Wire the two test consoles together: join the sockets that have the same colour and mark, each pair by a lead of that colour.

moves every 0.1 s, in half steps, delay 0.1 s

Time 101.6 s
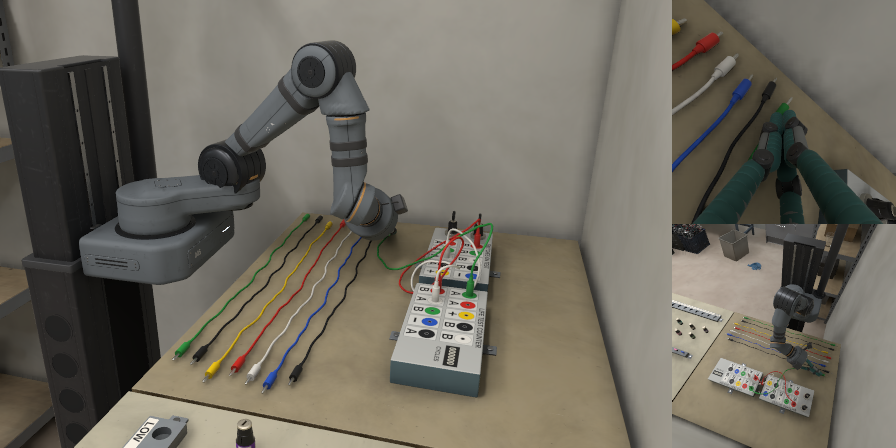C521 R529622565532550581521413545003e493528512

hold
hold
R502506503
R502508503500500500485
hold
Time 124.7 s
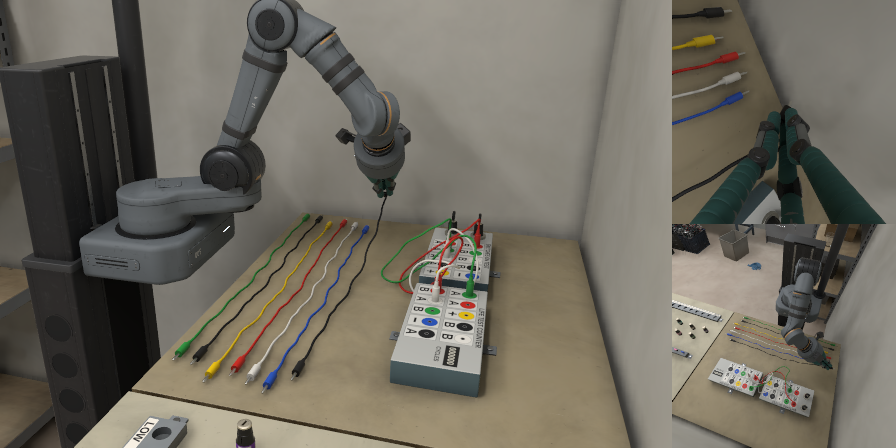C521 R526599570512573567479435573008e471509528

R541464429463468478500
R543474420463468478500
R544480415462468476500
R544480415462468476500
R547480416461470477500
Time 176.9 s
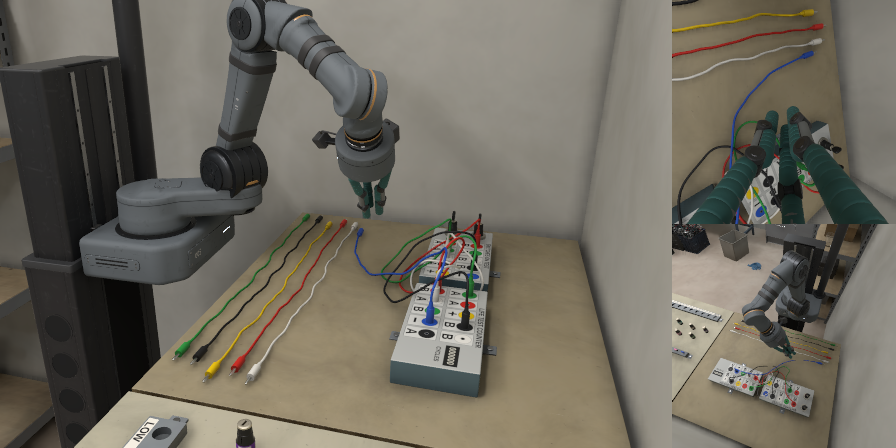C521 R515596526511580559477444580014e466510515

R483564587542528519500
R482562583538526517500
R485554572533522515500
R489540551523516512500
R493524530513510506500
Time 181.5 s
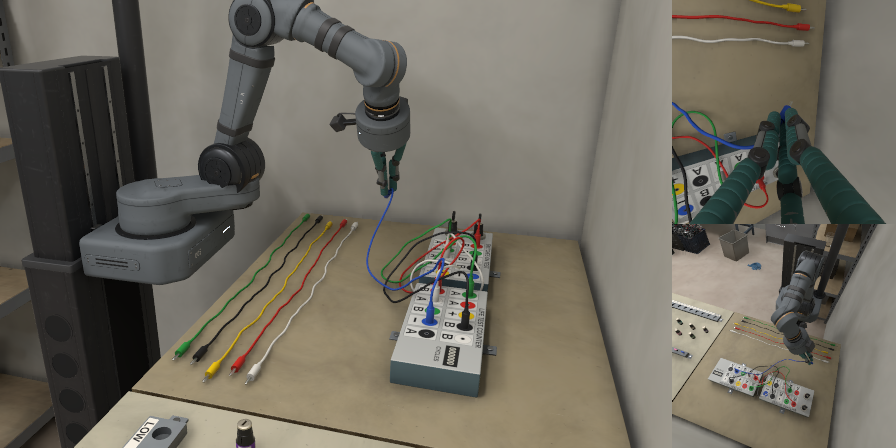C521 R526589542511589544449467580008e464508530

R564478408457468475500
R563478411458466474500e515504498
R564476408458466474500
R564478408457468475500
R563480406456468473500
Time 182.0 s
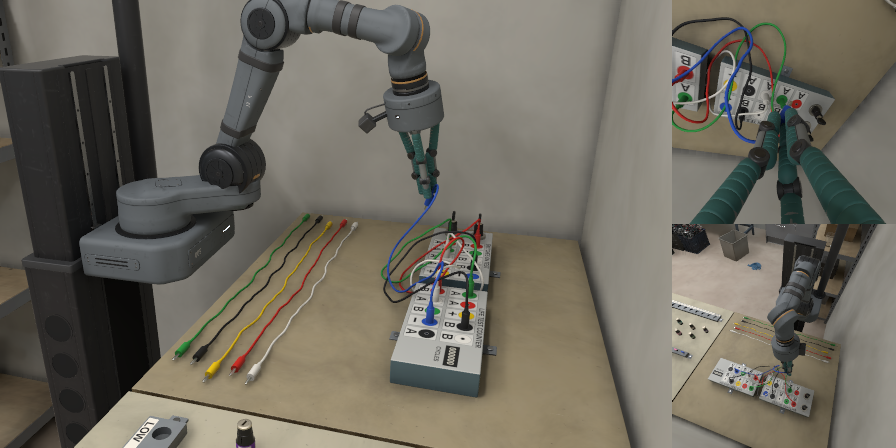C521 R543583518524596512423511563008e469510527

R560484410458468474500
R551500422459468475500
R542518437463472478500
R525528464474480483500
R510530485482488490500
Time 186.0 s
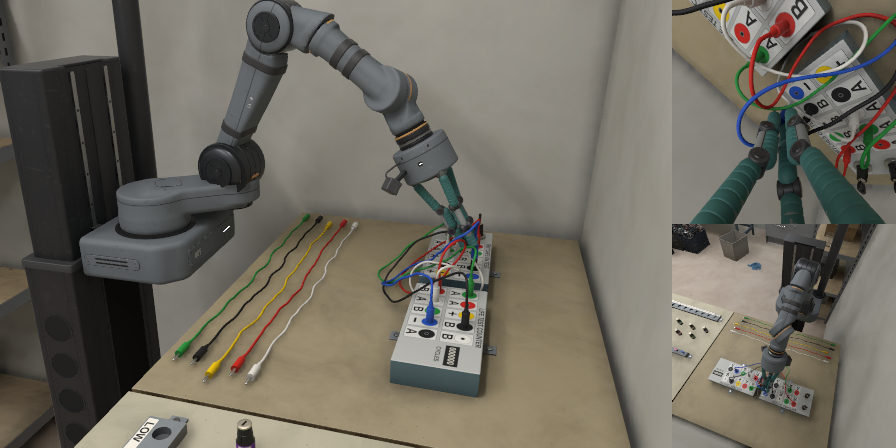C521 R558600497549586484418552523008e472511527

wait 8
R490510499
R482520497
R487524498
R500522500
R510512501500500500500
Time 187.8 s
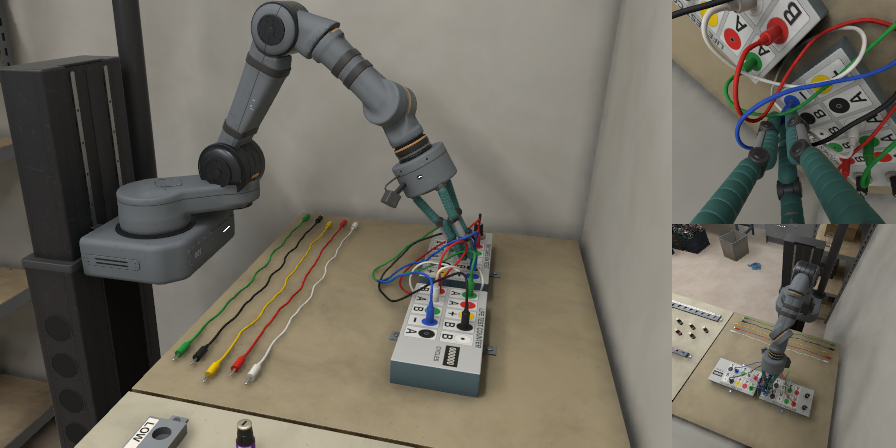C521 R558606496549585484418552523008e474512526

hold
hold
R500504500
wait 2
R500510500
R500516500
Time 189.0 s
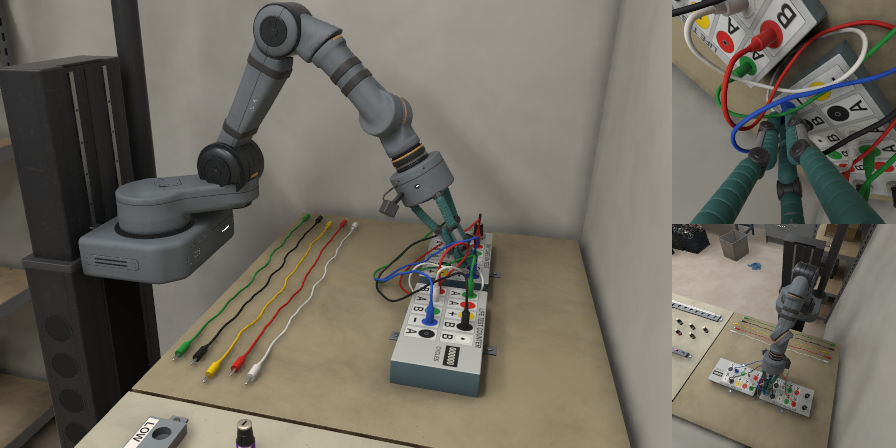C521 R558609496552584483419554523008e476513526

R500526500
R500520500
R500514500
R500506500
R500500500
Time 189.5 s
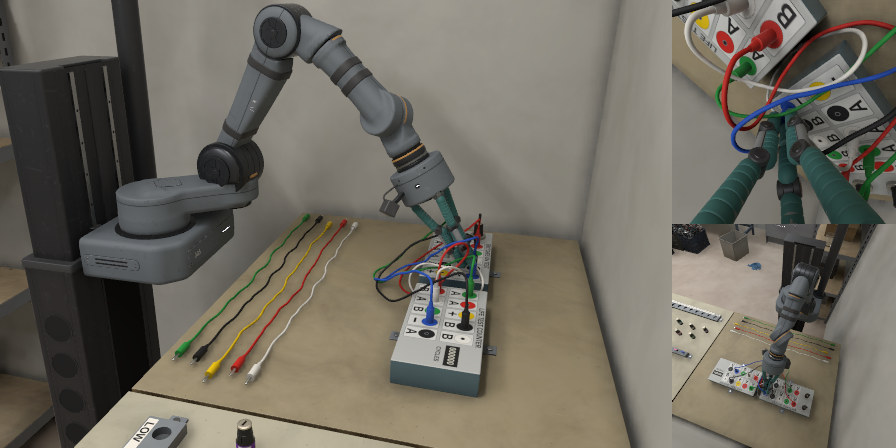C521 R558609496551585483419553523008e475513526

hold
R500500500
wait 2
R500500500500500500510
R500500500500500500506
hold
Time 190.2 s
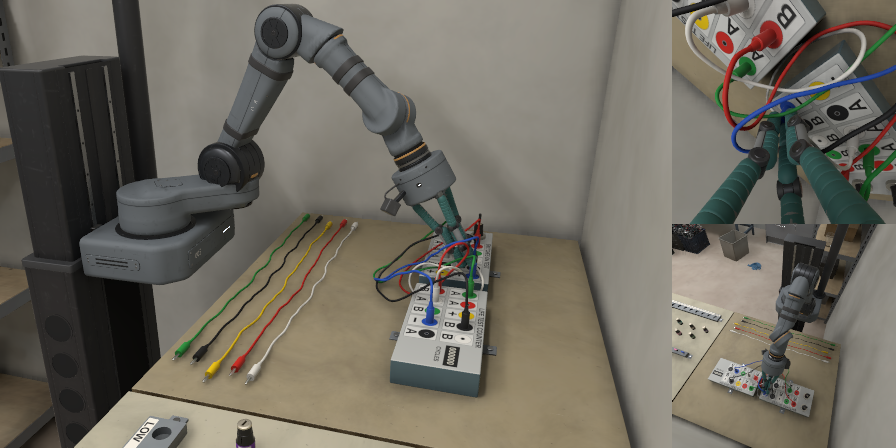C521 R558609496549585484418552523009e475513526

hold
hold
hold
R494486501
R485470507
R472448515504504502500
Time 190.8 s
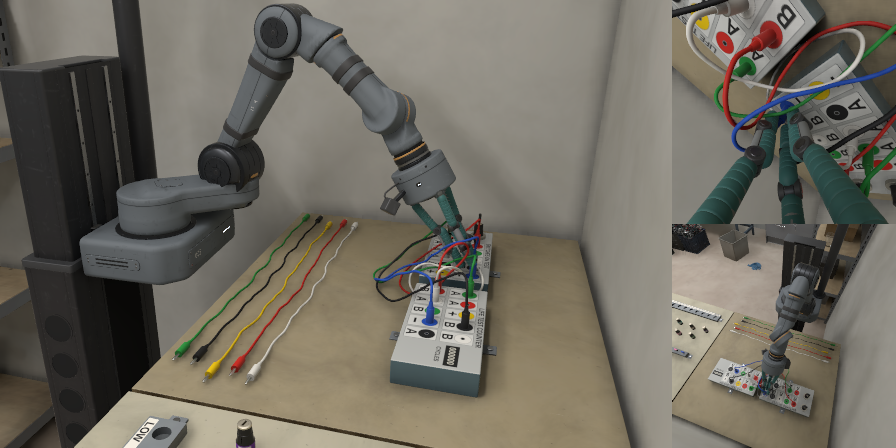C521 R557608496550585484418552523014e474513527

R460434526511508507500
R453444542525518515500
R451462558537530519500
R455474565542534524500
R453480566545534524500
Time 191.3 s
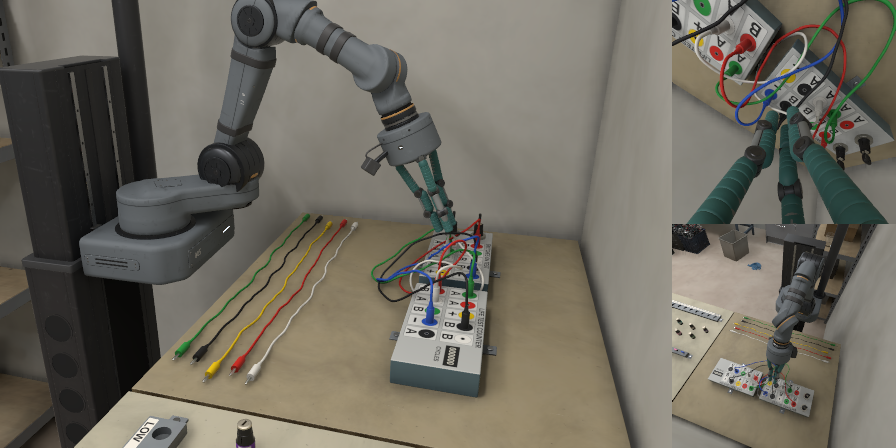C521 R547594506540591493418539542014e464508531

R454484563545534524500
R455488565545534524500
R456494566545532524500
R455500565545532524500
R454506563545534524500
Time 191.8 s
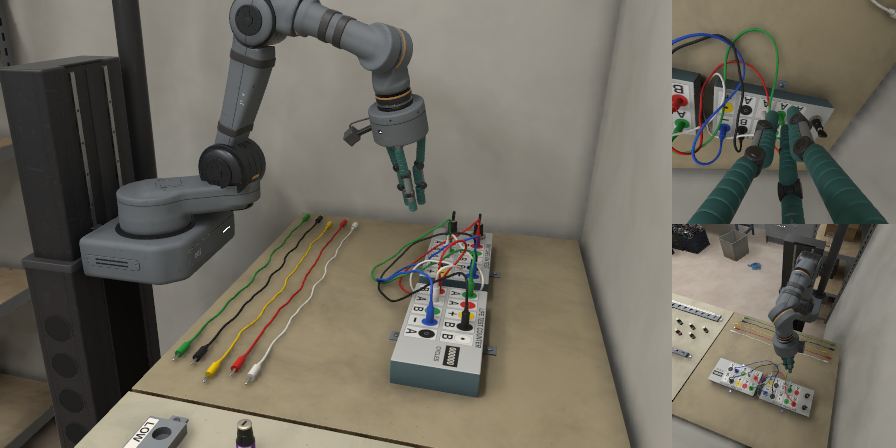C521 R534590523522595521433499574014e464508529

R454512563545534524500
R455520565545534524500
R457528564545534524500
R456538562545532524500
R454544560543532525500
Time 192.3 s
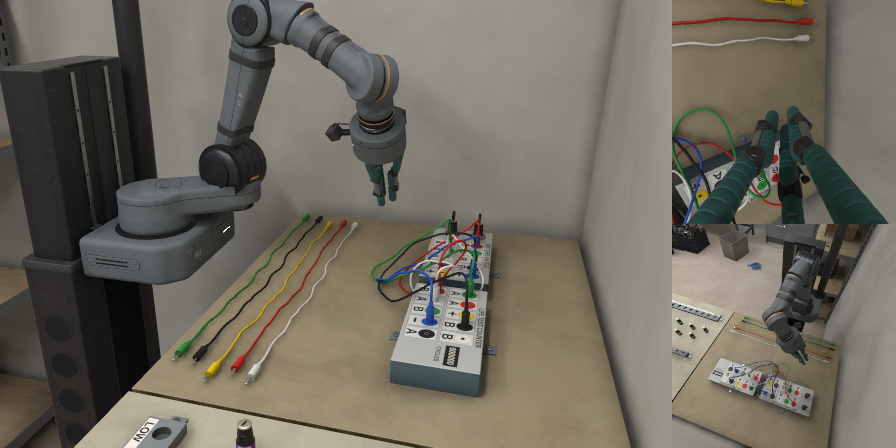C521 R522594541514583553464454581014e464508526

R456554559542532524500
R456562559541532522500
R457562556539530523500e544538457
R460556550536528521500e542552454
R471542536525520515500e528548465
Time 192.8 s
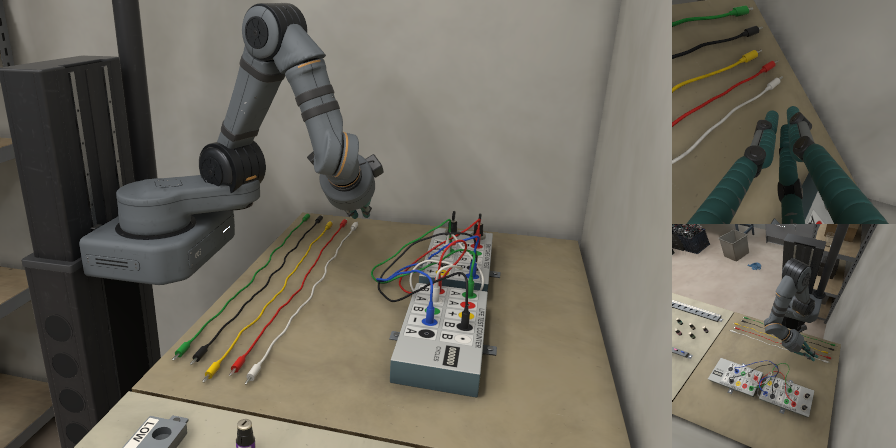C521 R510609557519559578500420560014e473514517

R481526523515512510500e512534481
R492514510e502516496
Re499504503
hold
hold
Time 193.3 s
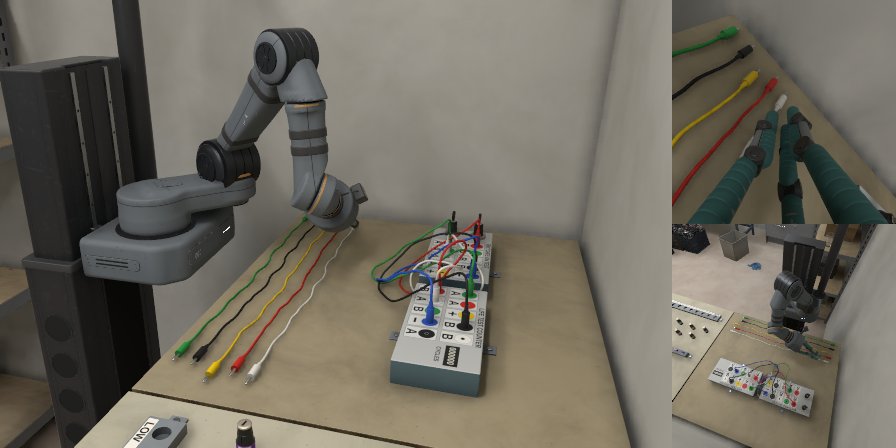C521 R506616562523549584513413548014e477522511

R501504509
R502512520e503510517
R505520535501500502500e507518526
R504526542e509522530
R505524532e507518524
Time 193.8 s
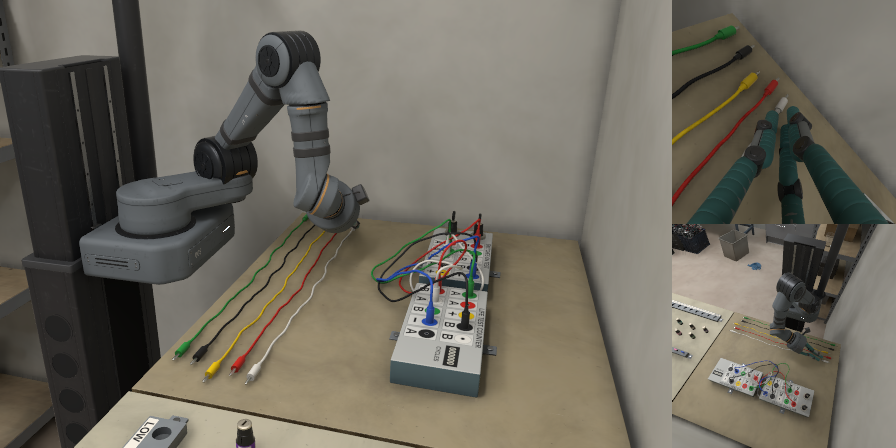C521 R506618567523550584513413548014e478525514

R505516520e505514516
R504510514
R503506512
R502504508
R501504502498500501486
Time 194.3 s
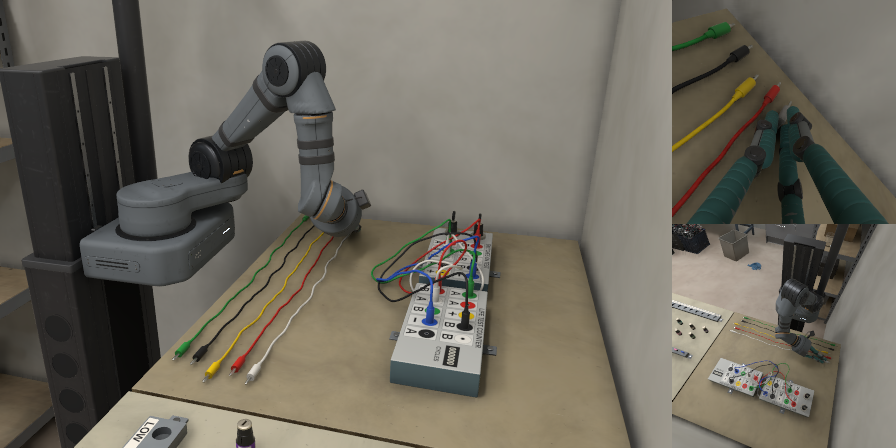C521 R507622573522550584513413548014e479528519

R501504502
R499504503500500500500
hold
hold
hold
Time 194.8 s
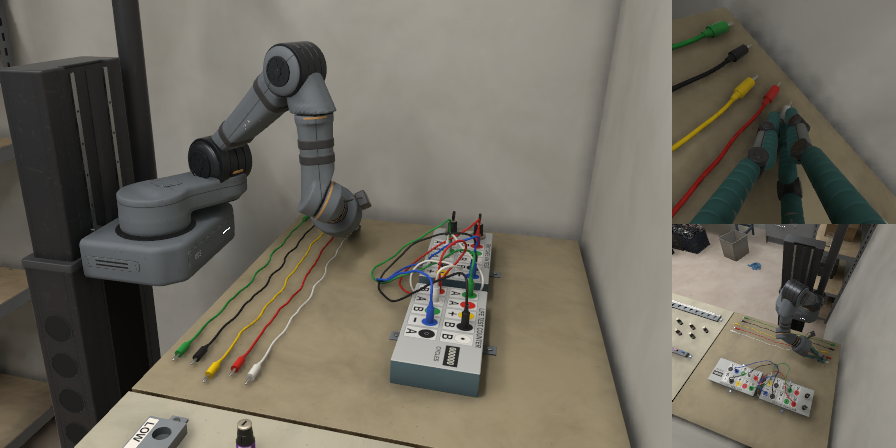C521 R508623573523550584513413548009e480529519

hold
hold
hold
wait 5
R499488503496496498500
R499472503490492495500
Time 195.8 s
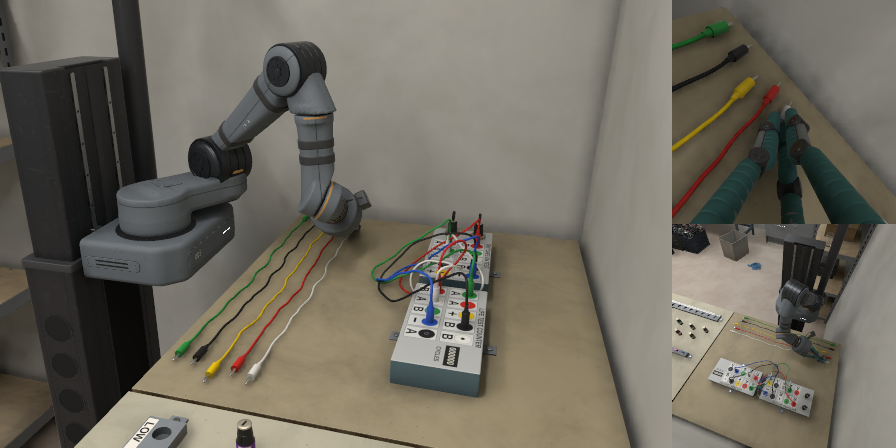C521 R508623573523550584513413548008e480529519

R502444499479484489500
R504422495474476483500
R513414487469472479500
R522416478466468478500
R533426466463466478500
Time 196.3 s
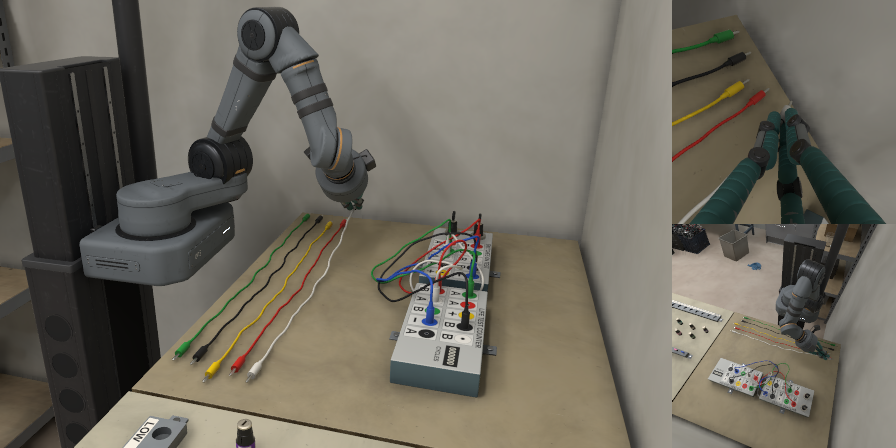C521 R509607572516564575494425566008e465513534

R541440456463468478500
R551454446465468477500
R559466439464468475500
R564474431462468476500
R565478430462468476500
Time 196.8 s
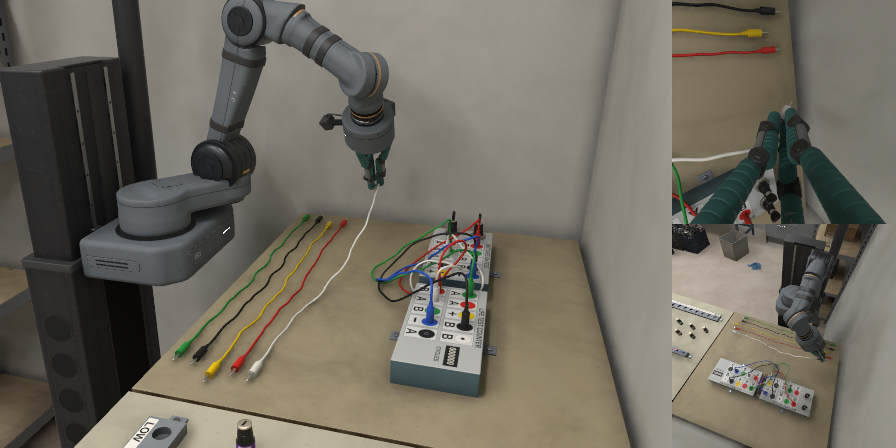C521 R520592560512584553458457579008e459509540

R566480427462468476500
R568480426461468474500
R568480426461468474500
R566480427461468474500e522504501
R566480427462468476500
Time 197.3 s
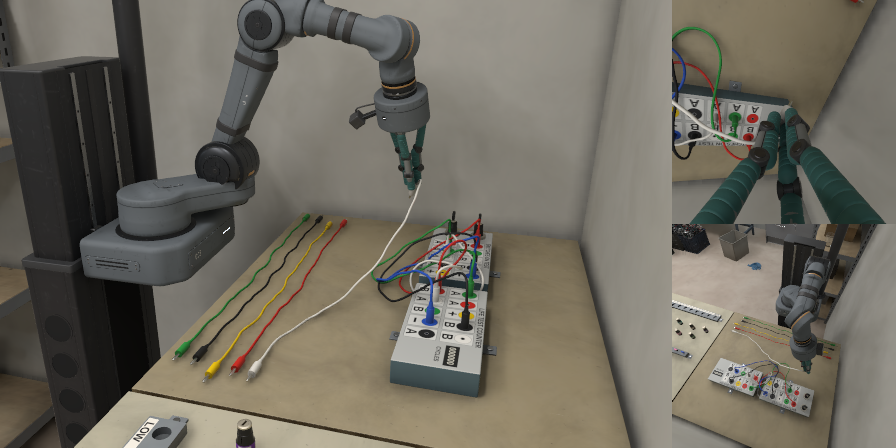C521 R538586540520595524428497570008e467511537

R566482427461468474500
R566484427461468474500
R563488430462470476500
R553504440463472478500
R540520455466474478500
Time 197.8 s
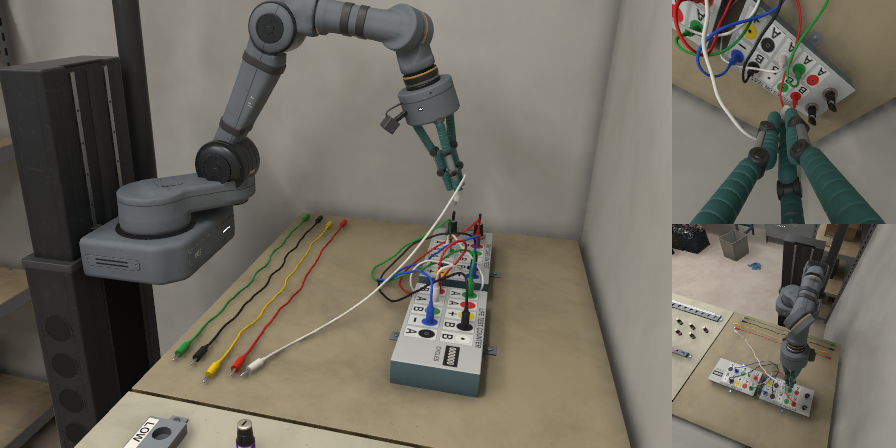C521 R556581520537593500415535539008e472512536

R522528475476480484500
R508528490487488489500
R500518496
hold
R498502501
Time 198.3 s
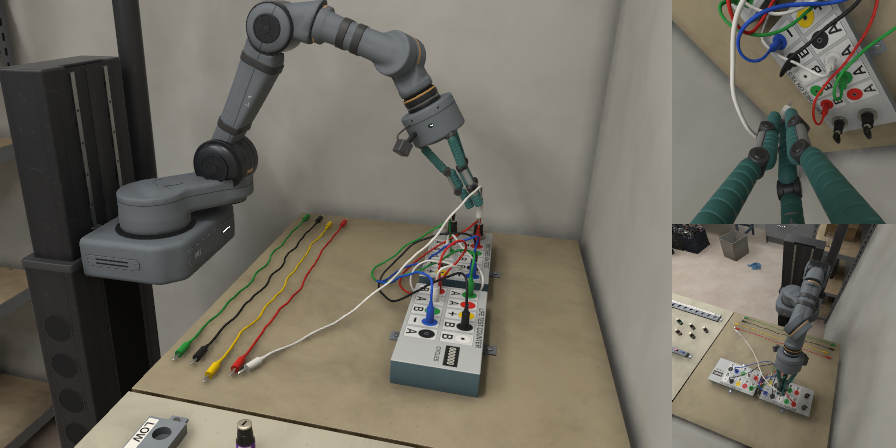C521 R562587514550586489416551518008e470512537

R500502500498500501500
hold
hold
hold
hold
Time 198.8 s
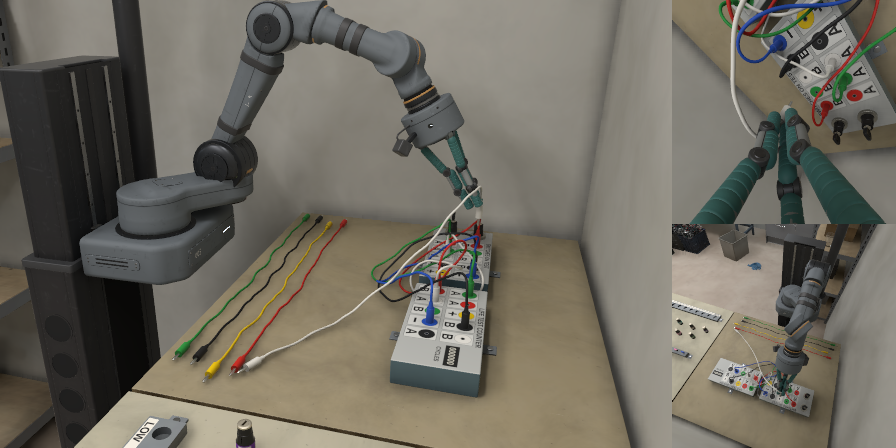C521 R562587514549586489416551518008e470512537

hold
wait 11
R500512500
R500526500
R501544502499500498500
R502554503
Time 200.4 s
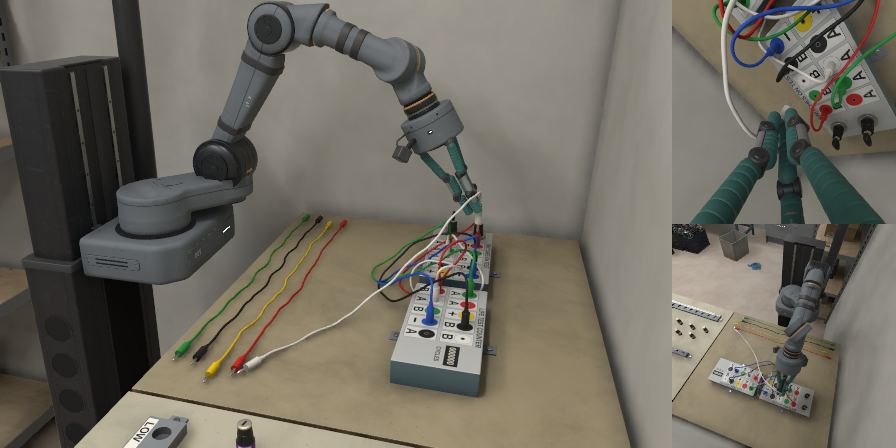C521 R562591513549586489416551518008e471512537

R499548503499500498500
R498532501
R498514501
R500504500
hold
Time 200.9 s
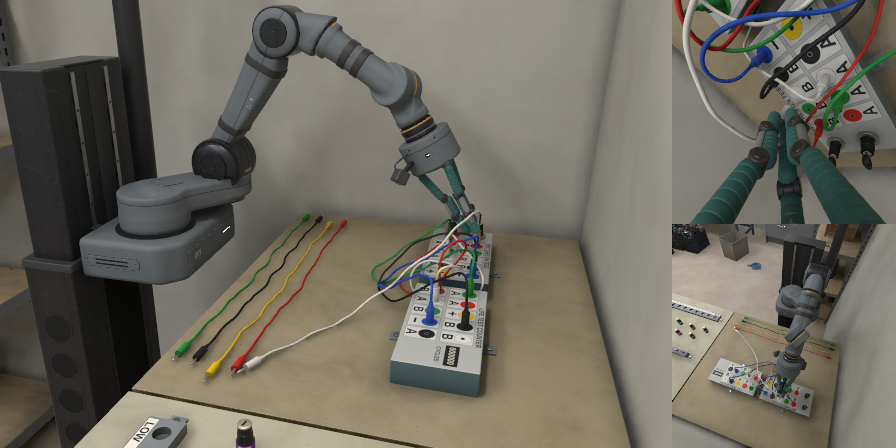C521 R562600514550586488416552517008e473514537

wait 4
R501498502
hold
hold
R500500500
hold
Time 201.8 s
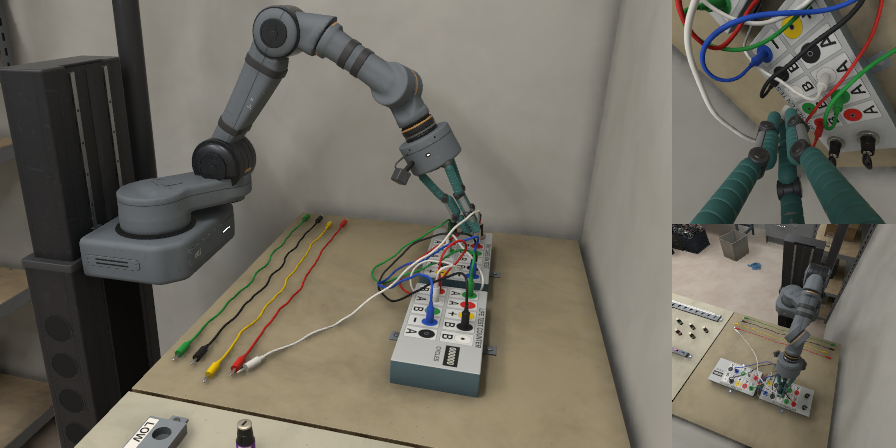C521 R562600514550586488416552517008e473514537

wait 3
R499510498
R499522498
R499526498498500501500
R500524500
R500518500
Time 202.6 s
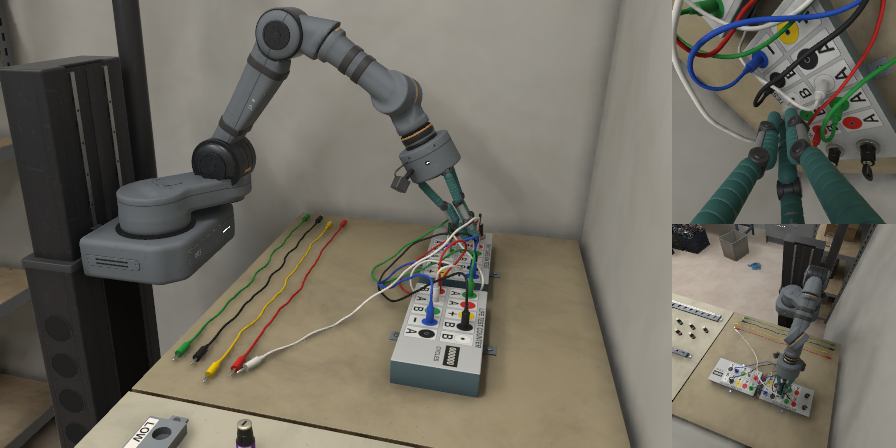C521 R562604514550586488416551517008e474515537

R499514498
R499508498
hold
hold
hold
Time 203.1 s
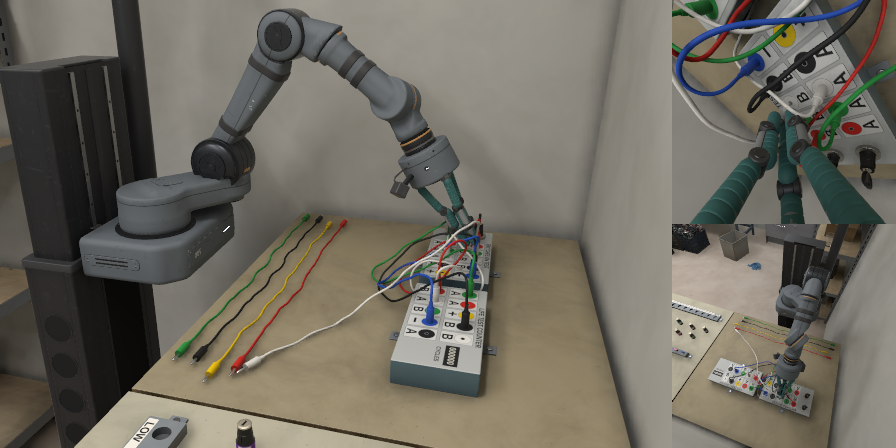C521 R562606514550586488416552517008e475515537

R499506498501500502500
R499510498
R500518500
R500526500
R500528500e511514503
R499530498
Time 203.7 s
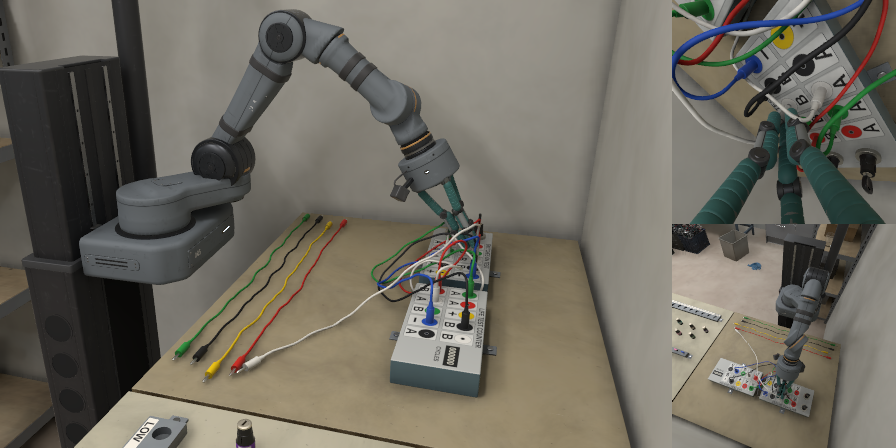C521 R562608514551585488416552517008e476516537

R498534501
R498534501
R498526501
R498520501
R498512501
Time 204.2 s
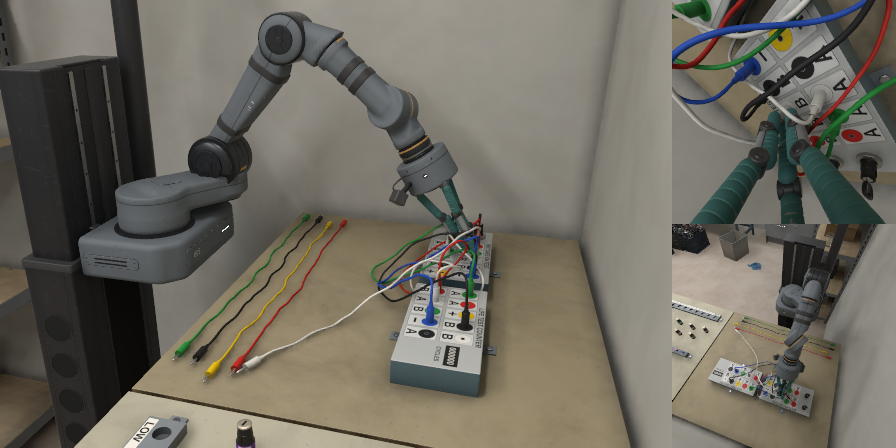C521 R562609513552584487417554517008e476517537

R498506501
R498500501
R498498501
hold
hold
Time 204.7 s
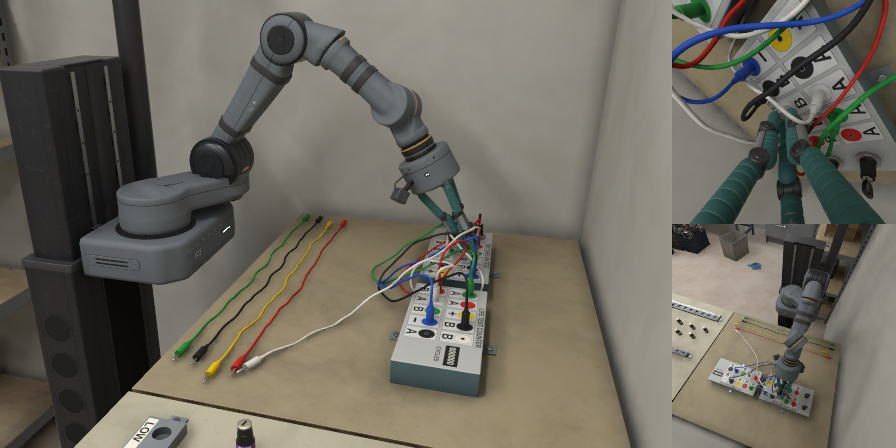C521 R562609514550586488416551517008e476517537

hold
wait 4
R500498500500500500510
R500498500500500500506
R500500500
hold
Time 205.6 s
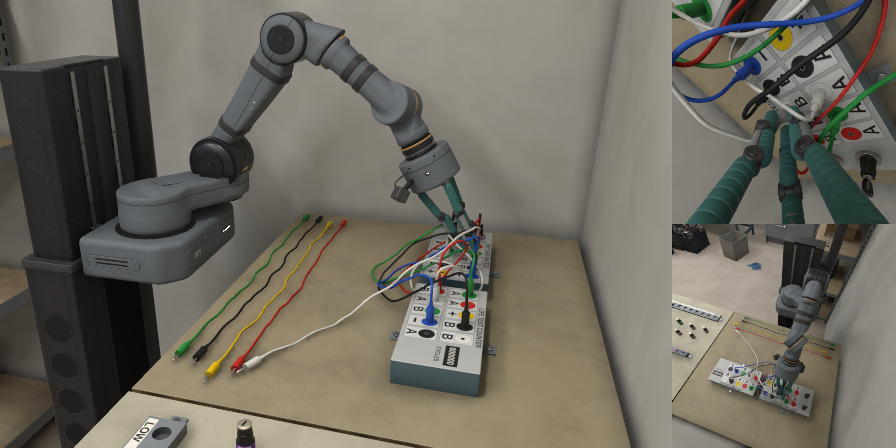C521 R562609514550586488416551517015e476517537

hold
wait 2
R494488501
R488474503
R473452502499498503500
R459438494498496508500
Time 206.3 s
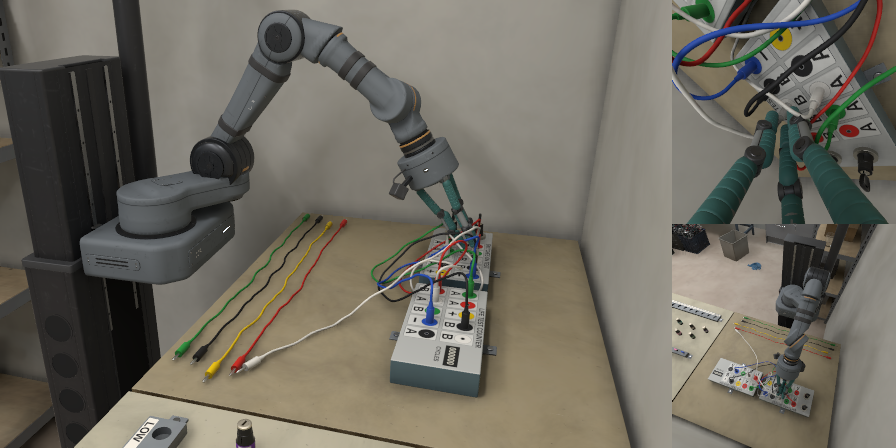C521 R561606514550586488416551517014e474515538

R441444472492490521500
R425458449488482535500
R416468434487478545500
R414474428485476549500
R414478428483476550500
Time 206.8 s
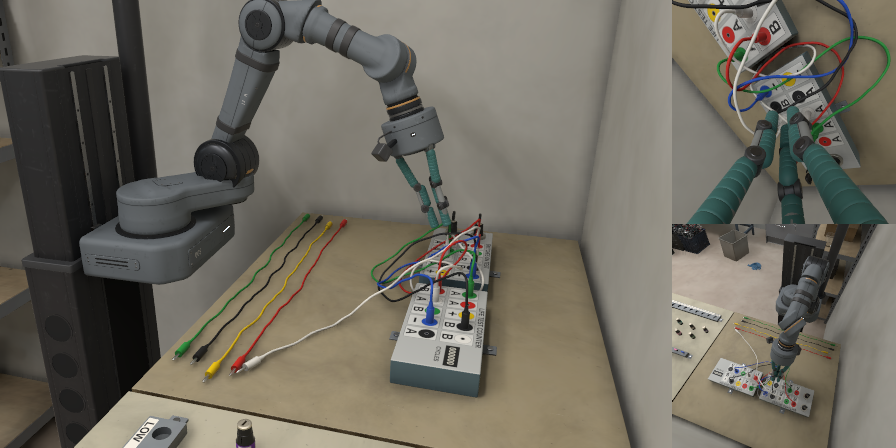C521 R544593505530594486405531503014e467510535

R415480430485476549500
R415488430486476550500
R415496430484476551500
R415506430483476550500
R414514431483476550500
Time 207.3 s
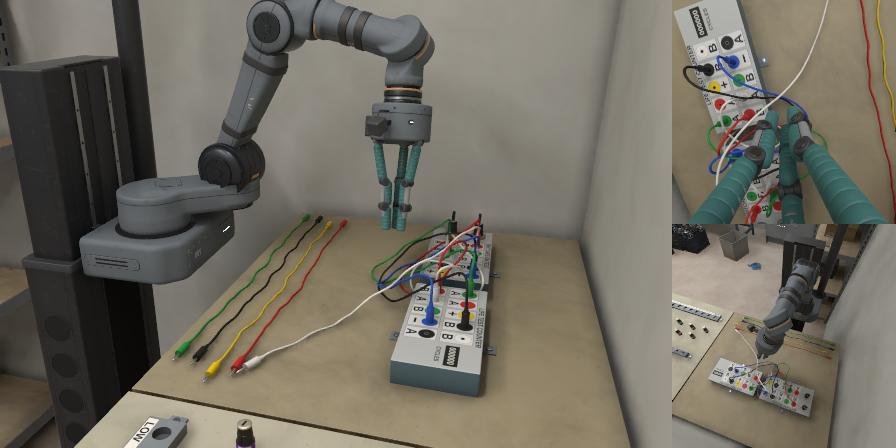C521 R521589486491596475403486479014e473511526

R415526432483476550500e524516490
R419538432483476550500e527520491
R421548435485476549500e529520487
R423556434486476546500
R425562438485476544500
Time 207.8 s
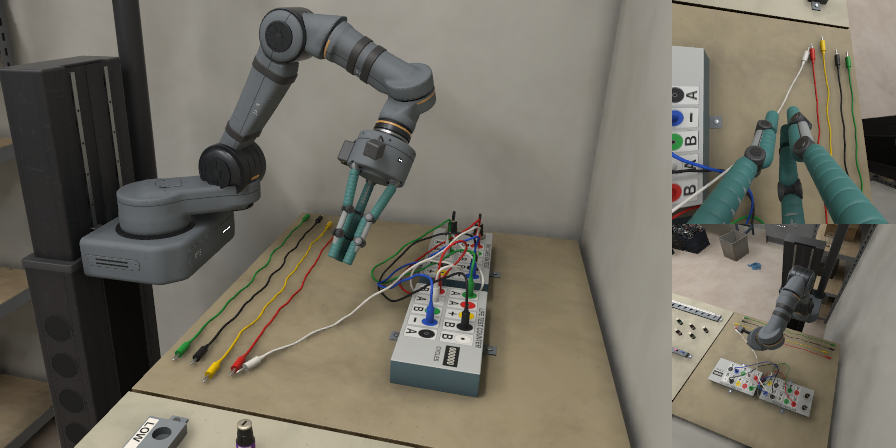C521 R499597468459580456426443464014e479515522

R428564443485478542500
R436562448488480538500
R444554454490482534500
R459540466493486523500
R476526479495492515500
